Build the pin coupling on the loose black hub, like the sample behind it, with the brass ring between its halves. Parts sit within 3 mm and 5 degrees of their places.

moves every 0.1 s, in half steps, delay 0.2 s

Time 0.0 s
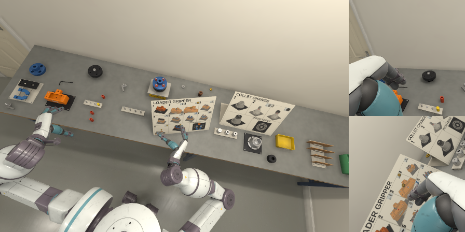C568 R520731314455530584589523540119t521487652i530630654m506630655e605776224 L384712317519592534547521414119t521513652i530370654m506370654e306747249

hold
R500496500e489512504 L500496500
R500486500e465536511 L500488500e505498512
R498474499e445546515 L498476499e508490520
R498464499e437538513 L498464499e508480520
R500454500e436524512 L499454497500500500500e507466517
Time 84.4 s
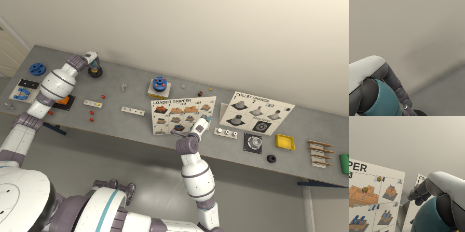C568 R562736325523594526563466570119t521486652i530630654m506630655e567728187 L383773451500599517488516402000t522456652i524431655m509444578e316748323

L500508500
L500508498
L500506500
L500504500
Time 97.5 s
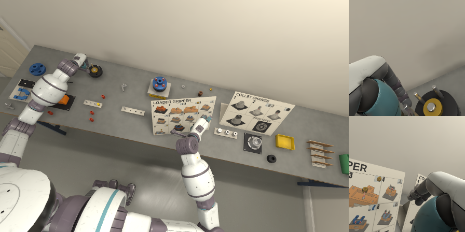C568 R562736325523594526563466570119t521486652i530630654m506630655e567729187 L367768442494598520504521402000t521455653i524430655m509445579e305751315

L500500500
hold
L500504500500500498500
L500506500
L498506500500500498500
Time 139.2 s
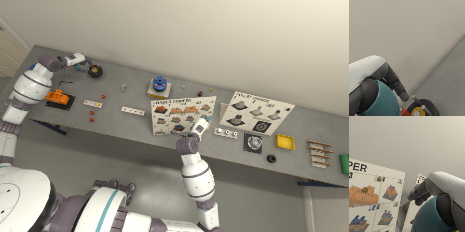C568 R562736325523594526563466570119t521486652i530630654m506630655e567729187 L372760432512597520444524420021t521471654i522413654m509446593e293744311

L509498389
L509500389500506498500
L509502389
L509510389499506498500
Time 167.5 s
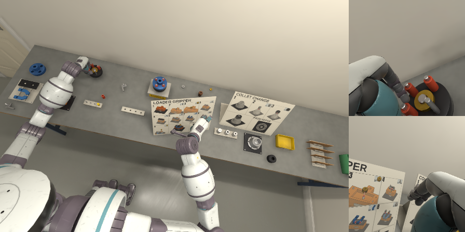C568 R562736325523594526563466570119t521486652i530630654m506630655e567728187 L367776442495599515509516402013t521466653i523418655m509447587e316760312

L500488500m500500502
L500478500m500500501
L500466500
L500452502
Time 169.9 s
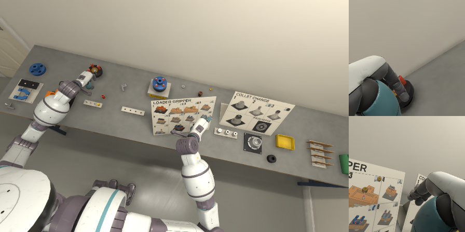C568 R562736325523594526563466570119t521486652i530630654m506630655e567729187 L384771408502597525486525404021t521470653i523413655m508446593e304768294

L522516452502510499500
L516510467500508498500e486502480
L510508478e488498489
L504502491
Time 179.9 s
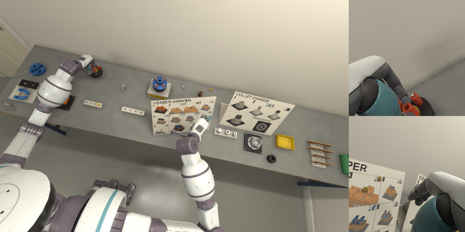C568 R562736325523594526563466570119t521486652i530630654m506630655e567728187 L379767439501599516489516402005t521460653i524425655m509445579e315758314

L500510500e494498499
L500512500
L498512500
L500512500
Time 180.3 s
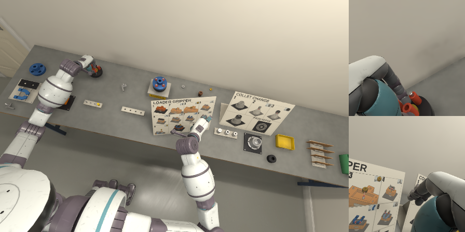C568 R562736325523594526563466570119t521486652i530630654m506630655e567728187 L379768439501599516489516402005t521460653i524425655m509445579e315758314

L500510500
L500510500
L500512500
L500510500
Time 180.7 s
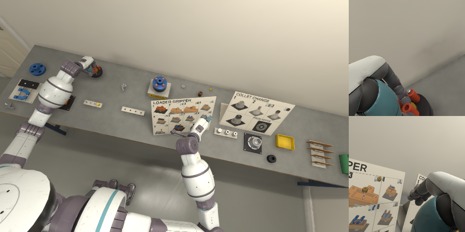C568 R562736325523594526563466570119t521486652i530630654m506630655e567728187 L379771439501599516489516402005t521460653i524425655m509445579e315758313

L500510500
L500510500
L500512500
L500512500
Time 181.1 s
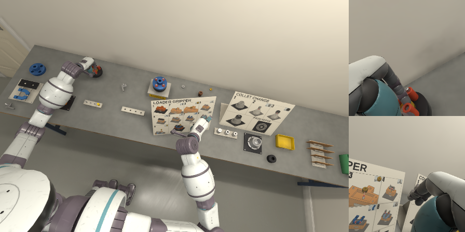C568 R562736325523594526563466570119t521486652i530630654m506630655e567728187 L379773439501599516489516402005t521460653i524425655m509445579e315759312

L500512500
L500510500
L500508500
L500506500
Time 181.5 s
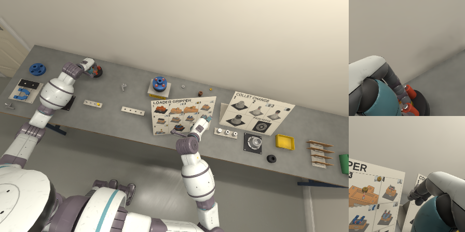C568 R562736325523594526563466570119t521486652i530630654m506630655e567728187 L379776439501599516489516402005t521460653i524425655m509445579e315760312

L500508500
hold
L500500500
hold
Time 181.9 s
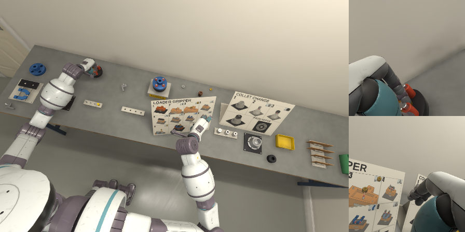C568 R562736325523594526563466570119t521486652i530630654m506630655e567728187 L379776439502599516489516402005t521460652i524425655m509445579e315760311

hold
hold
hold
hold
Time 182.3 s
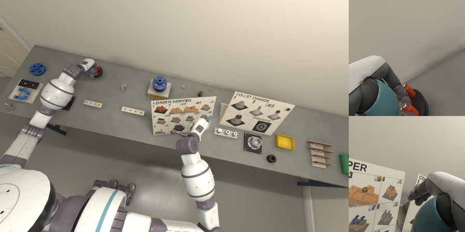C568 R562736325523594526563466570119t521486652i530630654m506630655e567728187 L379776439501599516489516402005t521460652i524425655m509445579e315760311

Lt501493499i501508498m500499500
Lt500498499i500503499m500499500
Lt500501500i500499500m500501500
Lm500501500
Li500499500
Lt500501500
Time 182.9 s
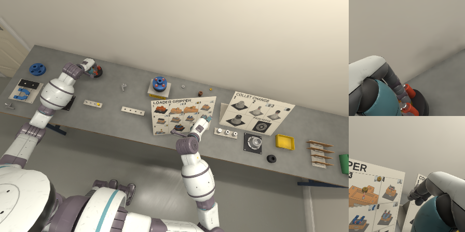C568 R562736325523594526563466570119t521486652i530630654m506630655e567728187 L379776439501599516489516402006t521461653i524424655m509444579e315760311

Lt500503500i499498500
Lt500505500i499496500
Lt500503500m500500501
Li500497500m500502504
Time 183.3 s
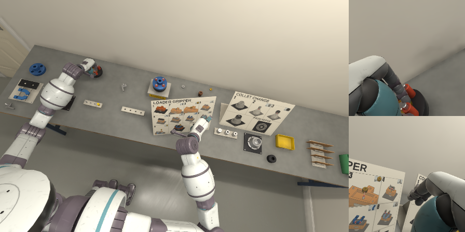C568 R562736325523594526563466570119t521486652i530630654m506630655e567728187 L379776439501599516489516402009t521463653i523422655m509445579e315760311

Lm500501508
Li500499500m500500506
Lm500500504
Lt501501501m500500503
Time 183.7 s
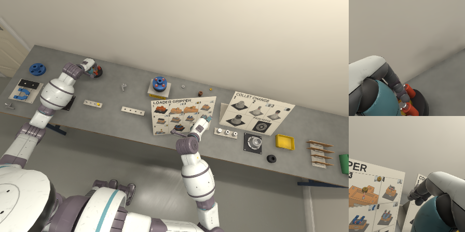C568 R562736325523594526563466570119t521486652i530630654m506630655e567728187 L379776439501599516489516402013t521466653i523418655m509447583e315760311

L500498500
L500494500m500500503
L500490500m500500503
L500480500m500500503
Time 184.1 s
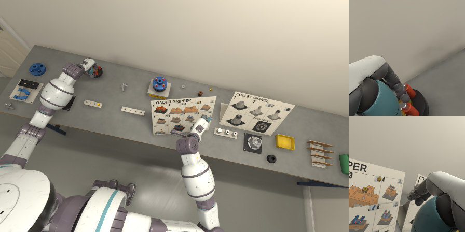C568 R562736325523594526563466570119t521486652i530630654m506630655e567728187 L379776439501599516489516402014t521467653i523418655m509447588e315760311

L500470500m500499503
L500454500
L500446498
L500446500
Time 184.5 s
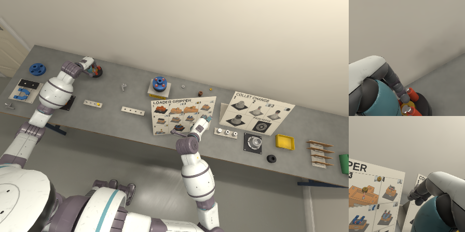C568 R562736325523594526563466570119t521486652i530630654m506630655e567728187 L379771439501599516489516402015t521467654i523418655m509446592e315759312

L500460500
L500476500
hold
hold
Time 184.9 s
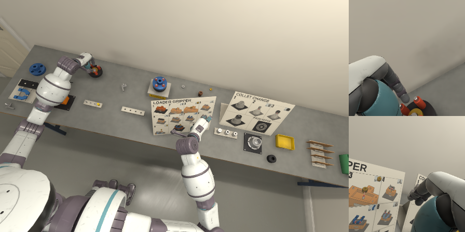C568 R562736325523594526563466570119t521486652i530630654m506630655e567728187 L379761439501599516489516402015t521467654i523418655m509446592e315756315

L487500501500498500500i500499500
L471498501500496500500t500504500i499496500
L450496502502494499500t500507500i499493500
L435496503504492499500t500510500i499490500
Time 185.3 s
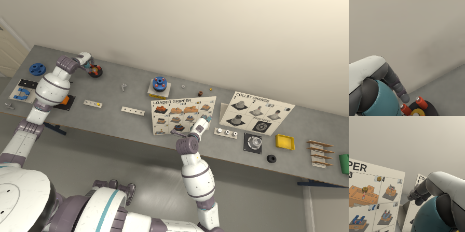C568 R562736325523594526563466570119t521486652i530630654m506630655e567728187 L377761439501599516490516402015t521467654i523417655m509446592e315755316

L419496503511490499500t500511500i499489500
L407496502515490499500
L395496501518488500500e436504451
L390496502516486500500e436500451
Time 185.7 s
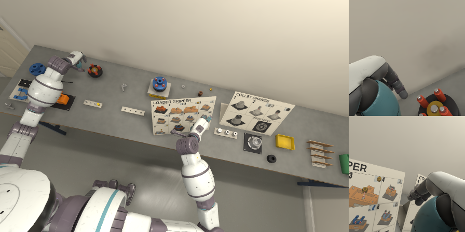C568 R562736325523594526563466570119t521486652i530630654m506630655e567729187 L363760439501598521496521402033t521478654i522405655m509446593e308756312

L388498503511486499500
L387496505504486499500
L387496507502486500500
L389500506500486502500
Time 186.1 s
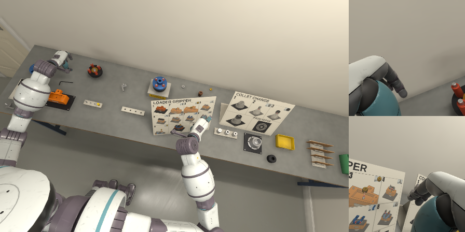C568 R561736325523594526563466570119t521486652i530630654m506630655e567729187 L340759440499595530505531405036t521481654i521403655m509446593e295756302

L387502505500486502500
L387502505500486500500
L387508505498486500500
L387512505498486501500
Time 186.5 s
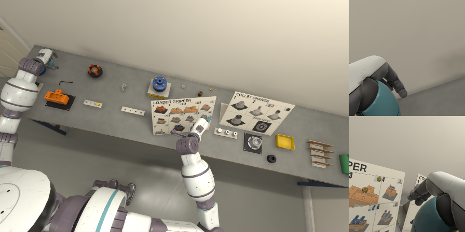C568 R562736325523594526563466570119t521486652i530630654m506630655e567729187 L316759442496595530515530406036t521481654i521403655m509446593e287753298

L389518506496486501500e472478489
L391522506492486498500e476476496
L389522508484484496500e484468515
L393528509475486494500
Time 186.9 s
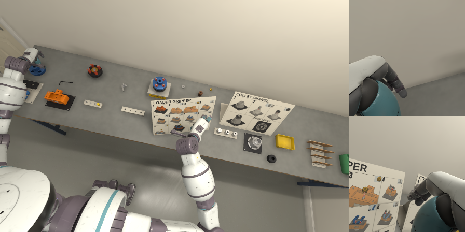C568 R562736325523594526563466570119t521486652i530630654m506630655e567729187 L293762443493596527524528407036t521481654i521403655m509446593e281749295

L401526511471488491500
L413526511471488491500
L428524507479490493500
L443518505486492497500
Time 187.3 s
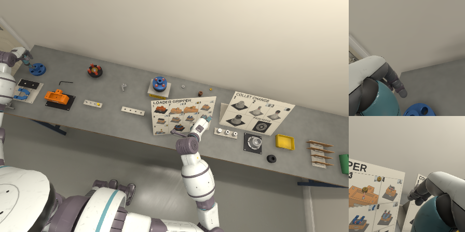C568 R562736325523594526563466570119t521486652i530630654m506630655e567728187 L271768444498600509534509406036t521481654i521403655m509446593e279741300

L458514502494494499500
L473508502498496500500
L487504501
hold
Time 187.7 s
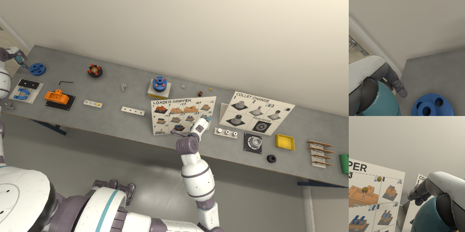C568 R562736325523594526563466570119t521486652i530630654m506630655e567728187 L261772444501600500538500408036t521481654i521403655m509446593e281736307

L500500500500500502500
hold
L502502500
L509512504500504500500
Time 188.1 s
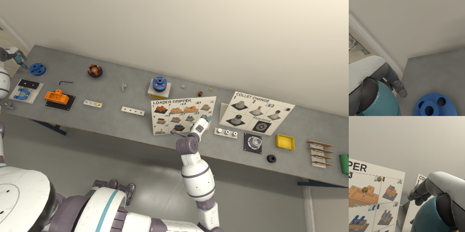C568 R562736325523594526563466570119t521486652i530630654m506630655e567728187 L260772444500600500539499408036t521481654i521403655m509446593e281735308

L518524509500510500500
L526536511500516502500
L528540511500518502500
L520542509500514500500
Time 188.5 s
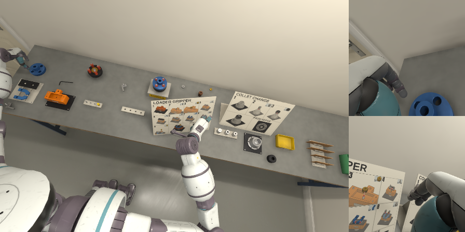C568 R562736325523594526563466570119t521486652i530630654m506630655e567728187 L262775445500600499535499406036t521481654i521403655m509446593e282736308

L511538505500508500500
L504530501502504500500
L500522500
L498512500
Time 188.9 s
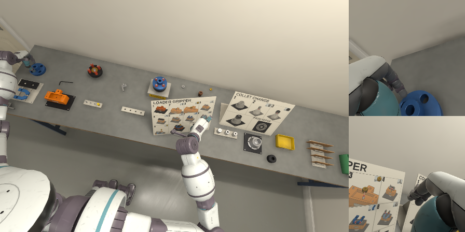C568 R562736325523594526563466570119t521486652i530630654m506630655e567728187 L266784447499600499526499403036t521481654i521403655m509446593e285738309

hold
hold
Lt500495500i500502500
Lt500492500i500505500
Li500506500
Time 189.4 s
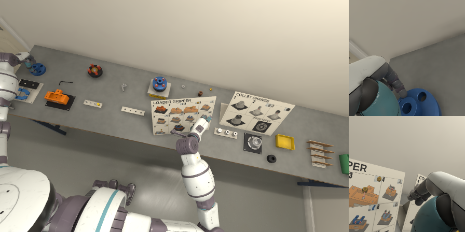C568 R562736325523594526563466570119t521486652i530630654m506630655e567728187 L266786447499600500526500403036t521481654i521403655m509446593e285739308

Lt500495500i500506500
Lt500496500i501506500
Lt500501500i501507500
Li501507500
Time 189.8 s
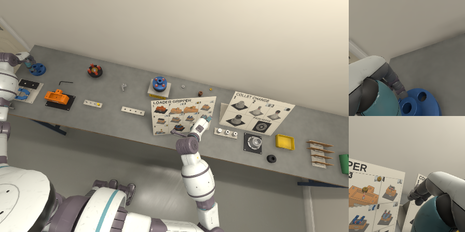C568 R562736325523594526563466570119t521486652i530630654m506630655e567728187 L266786447499600500526500403026t521474654i522409655m509446593e285739308

Li501506500
Lt500493499i500505499
Lt501484497i502513496m500500497
Lt502476494i503521493m500501496
Lt502475494i504523493
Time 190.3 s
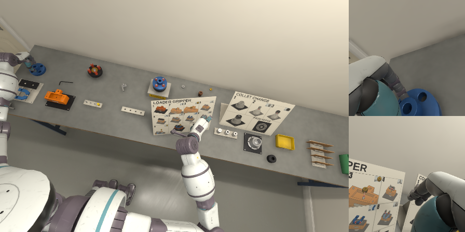C568 R562736325523594526563466570119t521486652i530630654m506630655e567728187 L266786447499600500526500403022t521473654i523416655m509446592e285739308

Lm500500496
Lm500500496
Lm500500496
Li503523493m500500496
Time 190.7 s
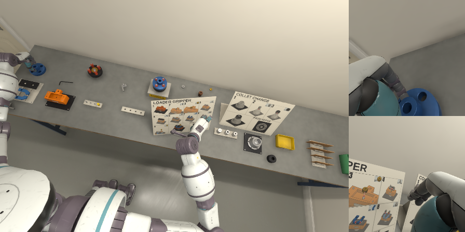C568 R562736325523594526563466570119t521486652i530630654m506630655e567728187 L266786447499600500526500403020t521471653i523417655m509446587e285739308

hold
Lm500500496
hold
hold
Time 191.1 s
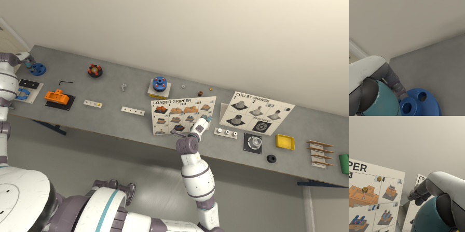C568 R562736325523594526563466570119t521486652i530630654m506630655e567728187 L266786447499600500526500403020t521471653i523417654m509446583e285739308

L500490500m500498498
L500478500
L500458500
L500440498
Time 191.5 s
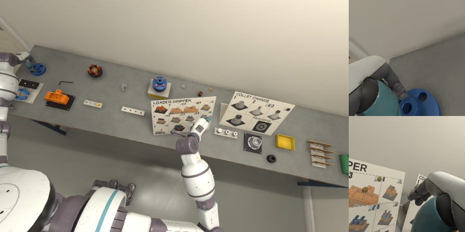C568 R562736325523594526563466570119t521486652i530630654m506630655e567728187 L266785447499600500526500403020t521471653i523417654m509445579e285739308

L502420499
L508410500
L531406499504504501500
L559412496512508503500
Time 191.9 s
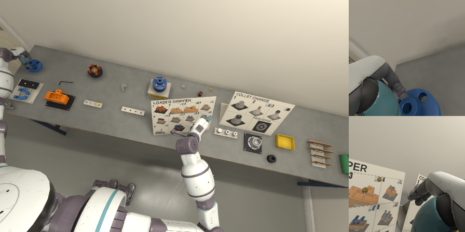C568 R561736325523594526563466570119t521486652i530630654m506630655e567728187 L266772447499600500526501403021t521471653i523417654m509444579e283736309

L584432492520510503500
L601448492524510504500e490530467
L611464492520512503500
L612470497512512501500
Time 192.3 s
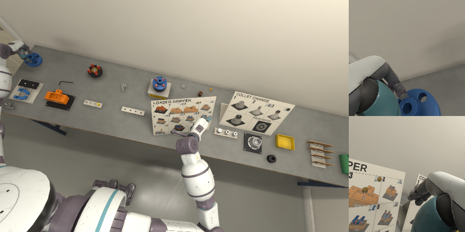C568 R562736325523594526563466570119t521486652i530630654m506630655e567728187 L276758447497600509522509403021t521471653i523417654m509444579e281736306

L614476499504512499500
L614482499502510499500
L616488498500510500500
L614494495498510500500
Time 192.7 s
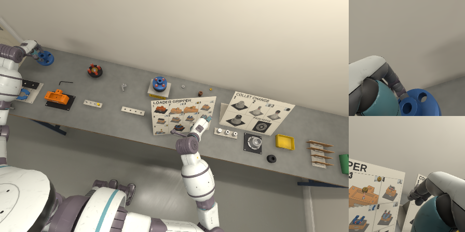C568 R561736325523594526563466570119t521486652i530630654m506630655e567728187 L302751446497598519513519403021t521471653i523417654m509444579e283742304

L614496497500510500500
L614502497498512500500
L616506498492512498500
L614506499484510498500
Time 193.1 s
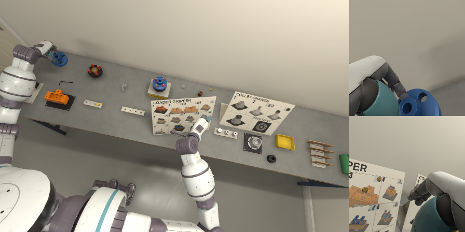C568 R562736325523594526563466570119t521486652i530630654m506630655e567728187 L326750446498598519506520402021t521471653i523417654m509444579e291745309

L607506502480510499500
L594506503477508501500
L576506502481506502500
L562504501487506501500
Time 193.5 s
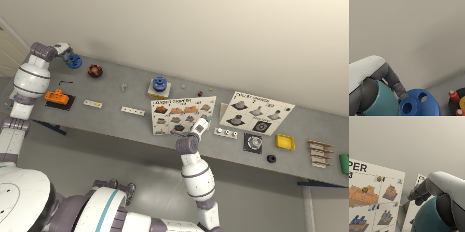C568 R562736325523594526563466570119t521486652i530630654m506630655e567728187 L349752445499600508499508400021t521471653i523417654m509444579e303746317

L544502498494504501500
L527498498498502500500
L513498499
hold
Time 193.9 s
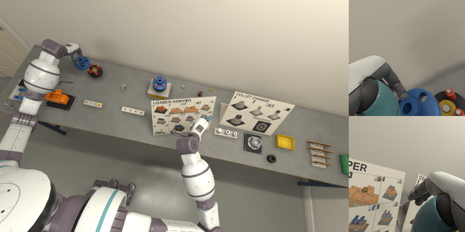C568 R562736325523594526563466570119t521486652i530630654m506630655e567728187 L361754445499600500495500400021t521471653i523417654m509444579e313744324

hold
hold
L510498500e500496502
L520502501
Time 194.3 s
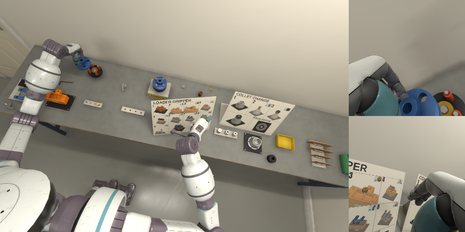C568 R562736325523594526563466570119t521486652i530630654m506630655e567728187 L362754445499600500495500400021t521471653i523417654m509444579e314744325

L534504502499498498500
L542506504
L544508507500496498500t504476494
L538510505500496498500
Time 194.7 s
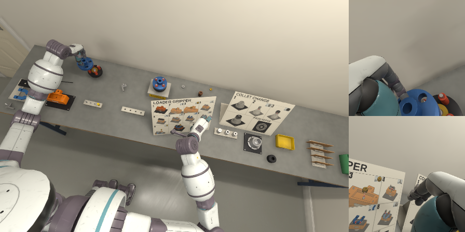C568 R561736325523594526563466570119t521486652i530630654m506630655e567728187 L367755446500600499496499400021t521471653i523417654m509444579e315744325

L528514503
L518514500
L508512500
L502506500
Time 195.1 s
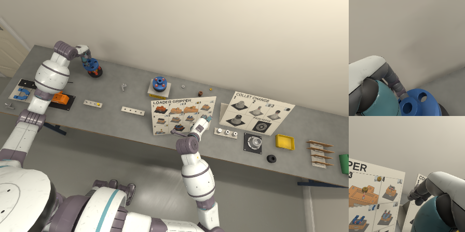C568 R562736325523594526563466570119t521486652i530630654m506630655e567728187 L374758447501600499498499400021t522471653i523417654m509444579e321745327

L500502500
hold
hold
hold
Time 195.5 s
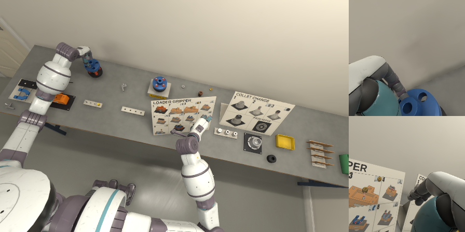C568 R562736325523594526563466570119t521486652i530630654m506630655e567728187 L375760447501600499498499400021t522471653i523417654m509444579e322746327

hold
hold
hold
L500500500500500498500
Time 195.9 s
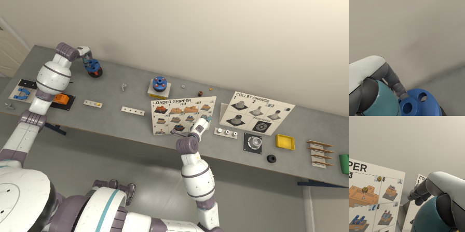C568 R562736325523594526563466570119t521486652i530630654m506630655e567728187 L375760447501600499498499400021t522471653i523417654m509444579e322746326

L500502500
L500504500502500499500
L500504500502502499500
L498506500
L498506500
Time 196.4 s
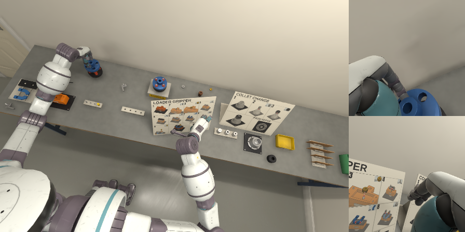C568 R562736325523594526563466570119t521486652i530630654m506630655e567728187 L375761447502600500498500400021t522471653i523417654m509444579e321747326

L500508498
L502508499
L500506498
L500502500
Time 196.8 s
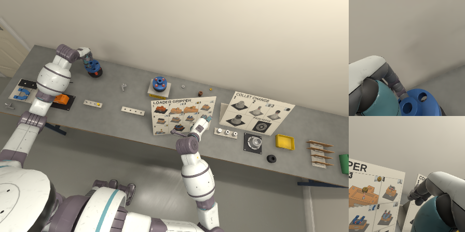C568 R562736325523594526563466570119t521486652i530630654m506630655e567728187 L374763447502600501497501400021t522471653i523417654m509444579e321748325

hold
L500498500t502475494
L500498498
L500500498
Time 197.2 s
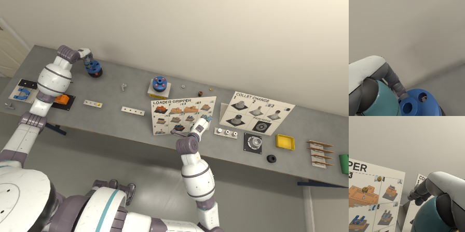C568 R562736325523594526563466570119t521486652i530630654m506630655e567728187 L374765447502600500497501400021t522471653i523417654m509444579e321748325

L500502500
L500502500
L500504498
L500506498
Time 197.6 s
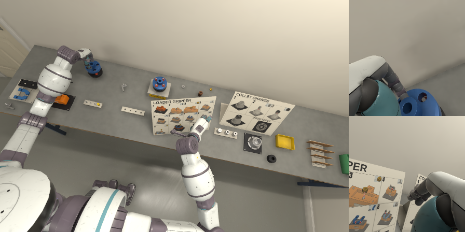C568 R562736325523594526563466570119t521486652i530630654m506630655e567728187 L374765447502600501497501400021t521471653i523417654m509444579e321749324

L500504500
L500504500
L500506500
L500508500
